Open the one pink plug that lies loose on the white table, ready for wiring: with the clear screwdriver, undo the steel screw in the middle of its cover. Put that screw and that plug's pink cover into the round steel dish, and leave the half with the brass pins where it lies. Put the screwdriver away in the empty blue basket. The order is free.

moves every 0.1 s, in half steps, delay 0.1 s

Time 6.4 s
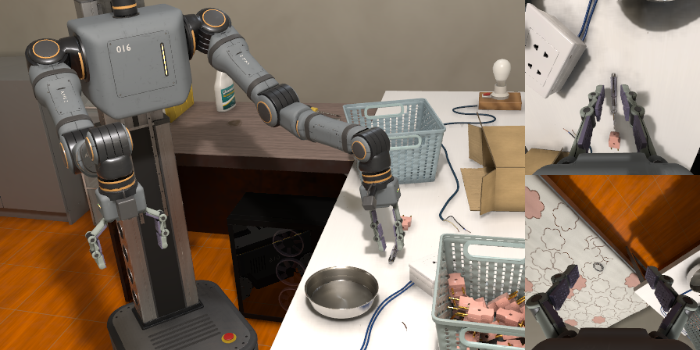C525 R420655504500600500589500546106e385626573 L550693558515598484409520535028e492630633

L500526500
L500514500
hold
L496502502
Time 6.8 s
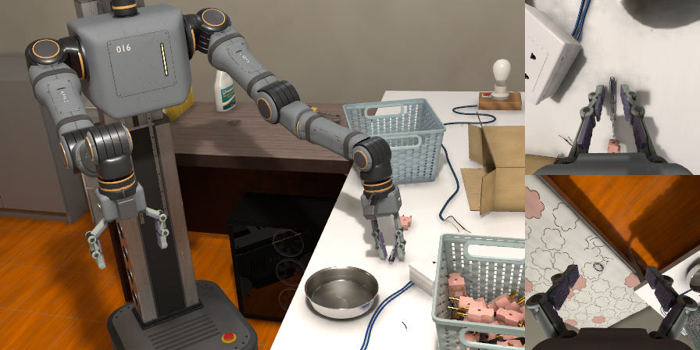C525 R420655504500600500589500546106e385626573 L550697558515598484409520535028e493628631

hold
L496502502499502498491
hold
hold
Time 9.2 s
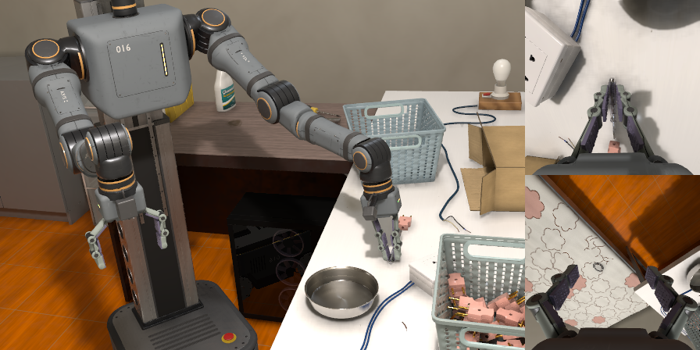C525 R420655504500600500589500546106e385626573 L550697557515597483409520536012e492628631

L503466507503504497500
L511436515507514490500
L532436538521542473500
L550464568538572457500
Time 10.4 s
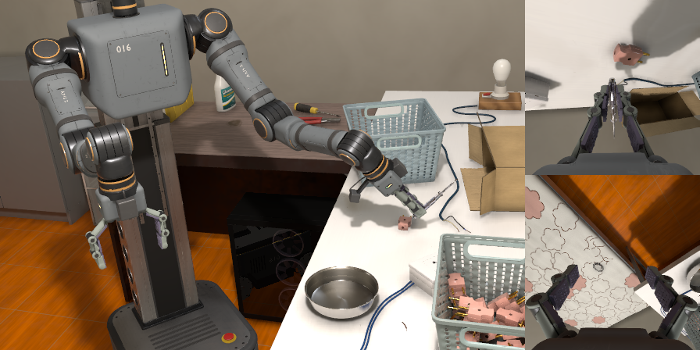C525 R420655504500600500589500546106e385626573 L572684588568572513509474596012e487649650

L524464579610562471500
L517464573615556473500
L508464567618550476500
L501466561621546477500
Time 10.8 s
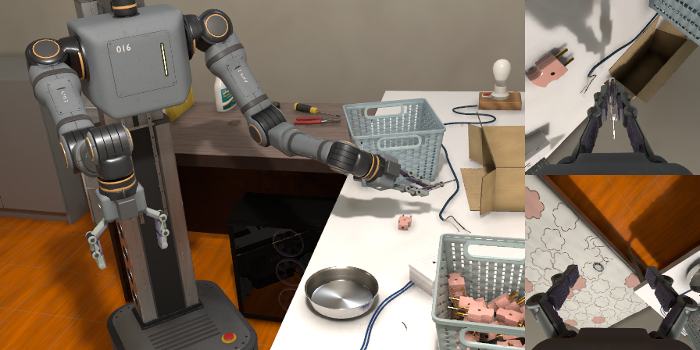C525 R420655504500600500589500546106e385626572 L576678602586545523529418549012e482655659

L494470551624540478500
L488474542624534478500
L482480532625530477500
L474484525625526477500
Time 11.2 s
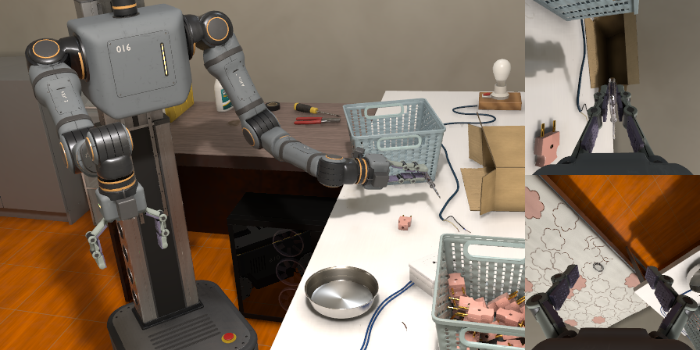C525 R420655504500600500589500546106e385626572 L575674611596514523520407471012e477660668

L466490517627522476500
L460494509627518476500
L454498501626514474500
L450502496618512474500
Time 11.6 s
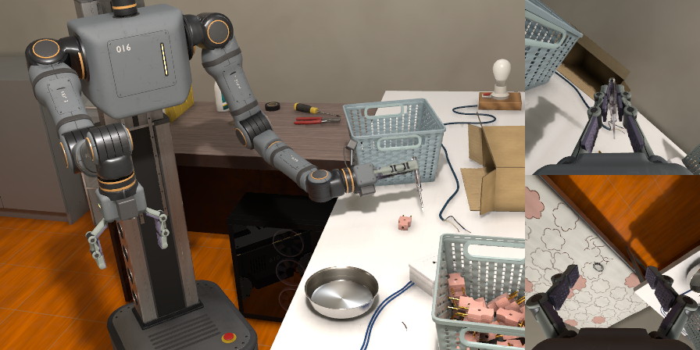C525 R420655504500600500589500546106e385626572 L571672613599489511504447415012e473662676

L453510497581508479500
L457516502539504489500
L455516502
L447512504502500499490
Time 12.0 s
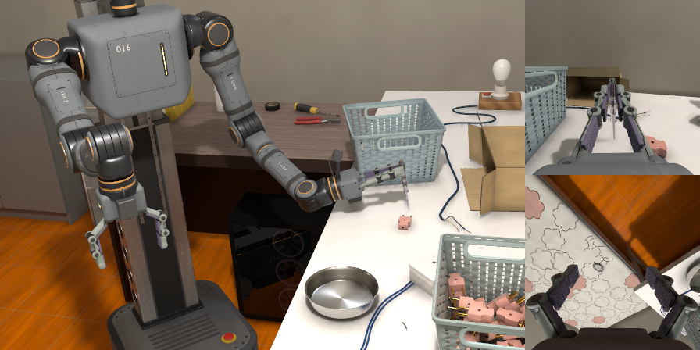C525 R420655504500600500589500546106e385626572 L561675613597474495495500400012e466664682

L436516504501500506500
L431518507499500513500
L429520508499498522500
L431524507500498530500
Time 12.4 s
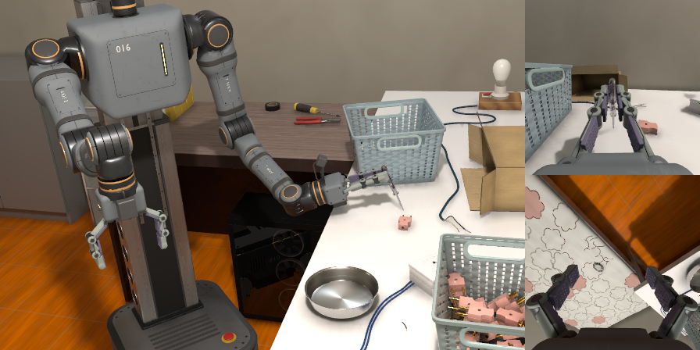C525 R420655504500600500589500546106e385626572 L552677613597476495495501400012e459665684

L436528504501500537500
L443530504502500543500
L451528504500500544500
L460528505500500544500
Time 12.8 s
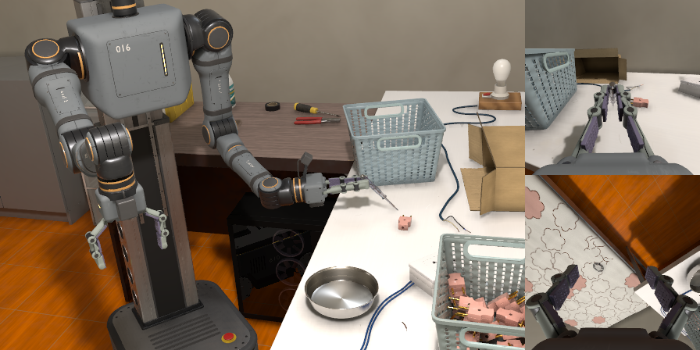C525 R420655504500600500589500546106e385626572 L539682614600501495495501400012e444665688

L469528503501500541500
L477526502502500539500
L483522501502500534500
L487516501500500530500
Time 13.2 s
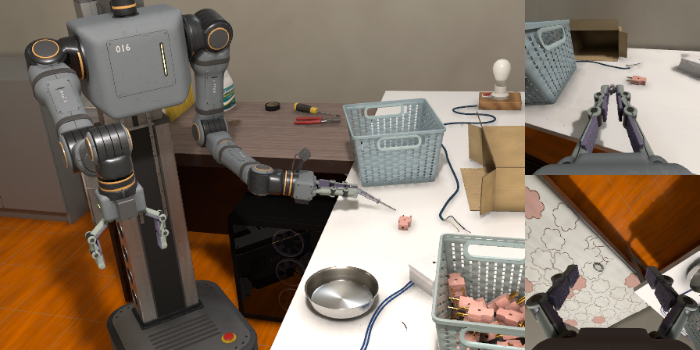C525 R420655504500600500589500546106e385626572 L534687614597522496495500400012e440664688

L492510501500500520500
hold
hold
hold
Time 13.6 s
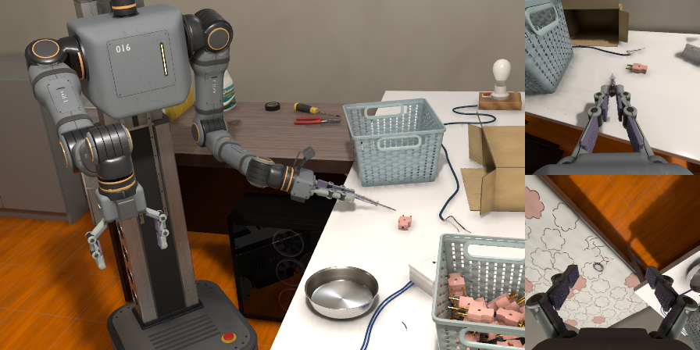C525 R420655504500600500589500546106e385626572 L532689614593535496495500400011e440664688

hold
hold
L501500502
L503500501
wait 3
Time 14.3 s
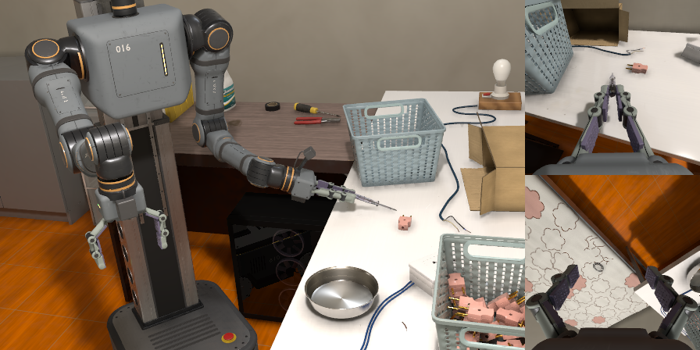C525 R420655504500600500589500546106e385626572 L532689614593535496495500400011e441664688

L498498501500500504500
L498498501500500509500
L500496500500500509500
L501498502501500508500
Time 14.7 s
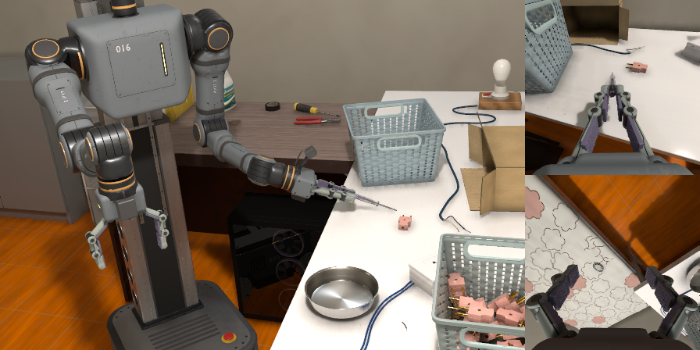C525 R420655504500600500589500546106e385626572 L532689614592539496495500400011e441665688

hold
L503494501502500504500
L514474492504498509500
L528452479510496517500
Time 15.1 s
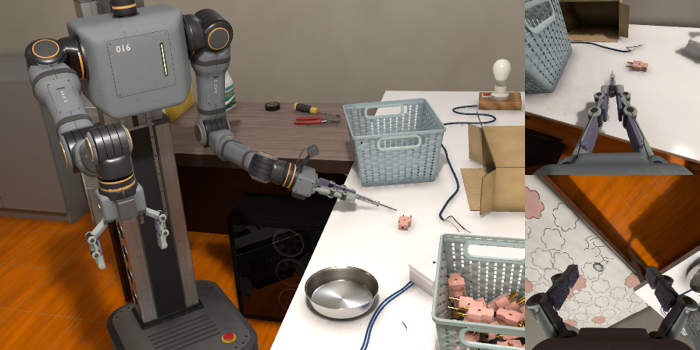C525 R420655504500600500589500546106e385626572 L533689614591541496495501400011e442665688

L547440459519496533500
L560438443528500549500
L564438432534508561500
L559438432535518568500
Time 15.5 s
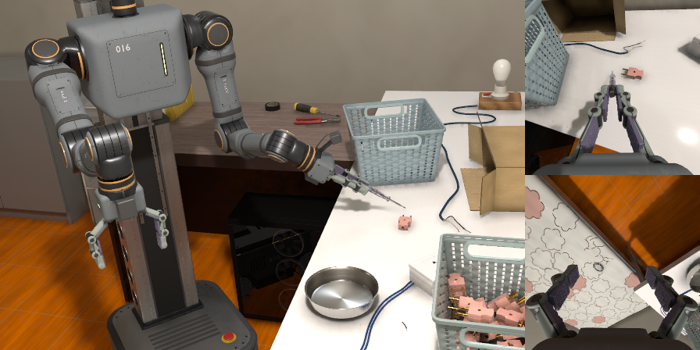C525 R420655504500600500589500546106e385626572 L542679606580560504495513401011e458665677

L559440441530526572500
L560446453524530573500
L559456469515528572500
L556464484504522568500
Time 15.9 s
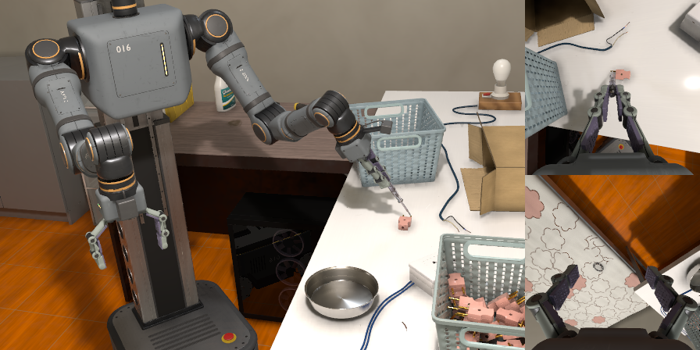C525 R420655504500600500589500546106e385626573 L553669595547588509472525407011e487652658

L550462495494516566500
L542460501487514560500
L529478502487516545500
L519500498490518526500
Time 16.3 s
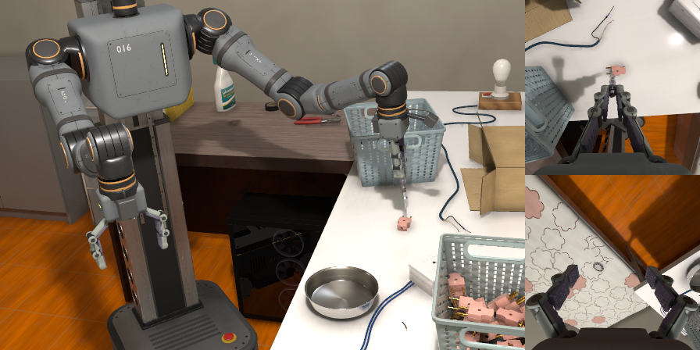C525 R421655504500600500589500546106e385626573 L563662594505600503453505412011e507629650

L507510497494514511500
L501506497
hold
hold
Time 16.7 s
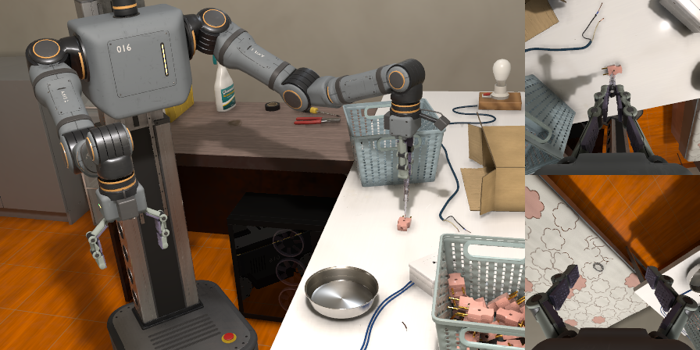C525 R421655504500600500589500546106e385626573 L565664593499600500447500415011e508627649

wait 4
L494496501
hold
hold
hold
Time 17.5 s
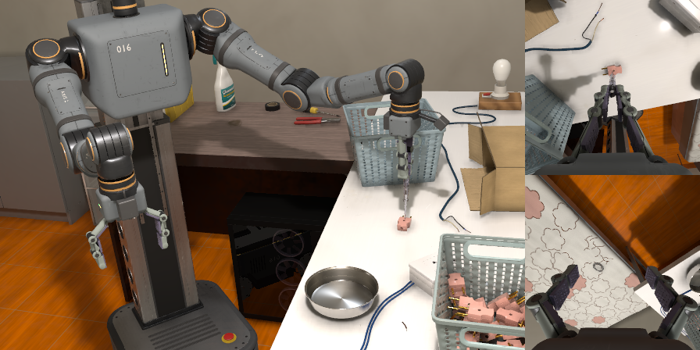C525 R421655504500600500589500546106e385626573 L564664593500600500447500415011e508627649

L493504499
L491508495
L492508497
hold
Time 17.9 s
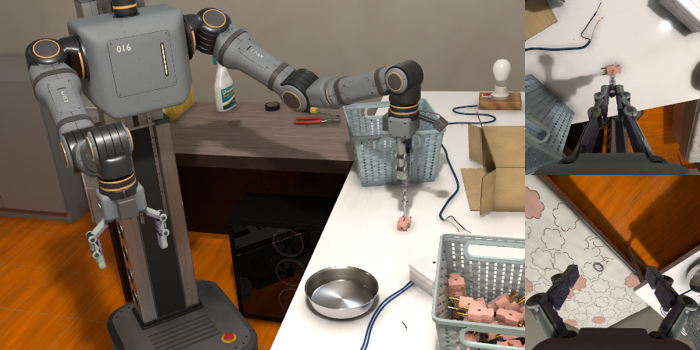C525 R420655504500600500589500546106e385626573 L564665592500600500447500415011e507628649

L500502504
L501502506
L499502503
L496502500
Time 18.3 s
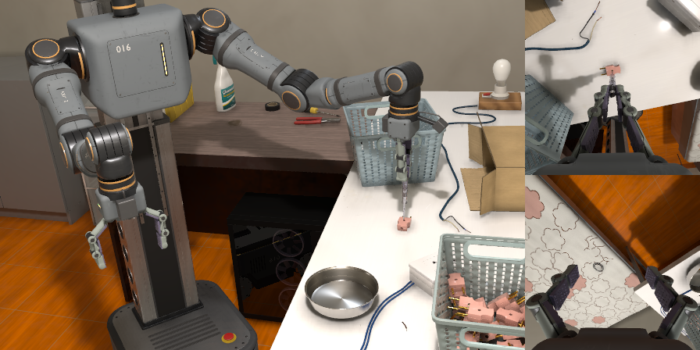C525 R420655504500600500589500546106e385626573 L564665593500600500447499415011e508627649

hold
L496506502
L497510503
L499514503500492500500
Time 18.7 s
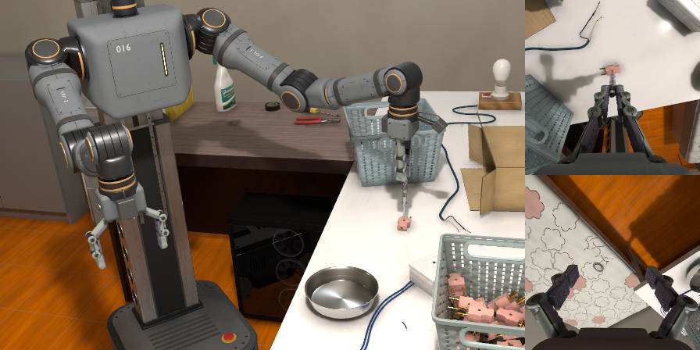C525 R420655504500600500589500546106e385626573 L563665592500600500447500415011e507628648

L499514503500450500500
L498514501501404502500
L498514501501372502500
L500514500501360502500
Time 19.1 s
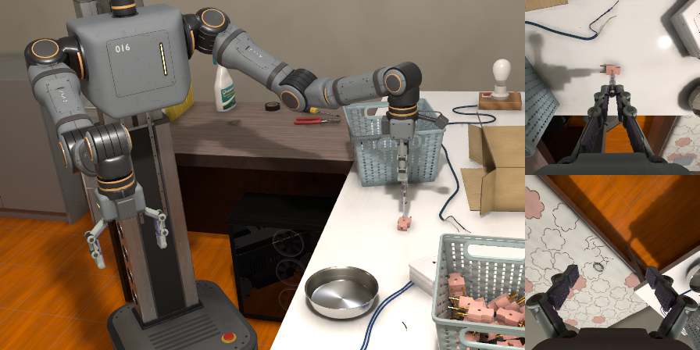C525 R420655505500600500589500546106e385626572 L563665592500600500482500402011e507627648

L500514500500358500500
L498514501500356500500
L499514503498358501500
L501514502498366501500
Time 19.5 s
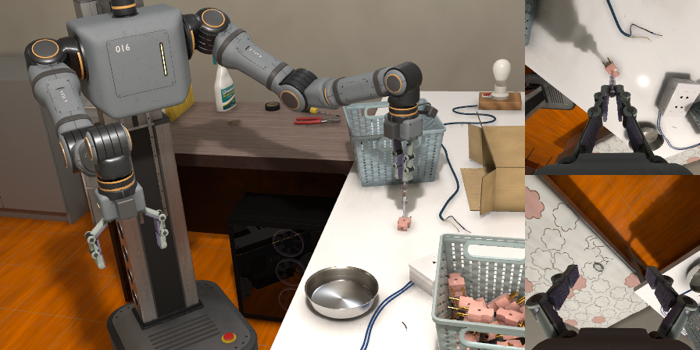C525 R420655505500600500589500546106e385626572 L564665592501600500565500424011e507627648

L501514502499406503500
hold
hold
hold
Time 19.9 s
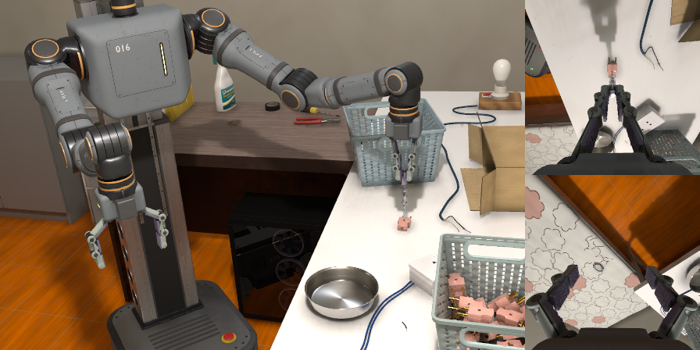C525 R420655505500600500589500546106e385626572 L564665592500600500594500466011e507627648

hold
L496512502500506500500
L496508502500514500500
L499498503
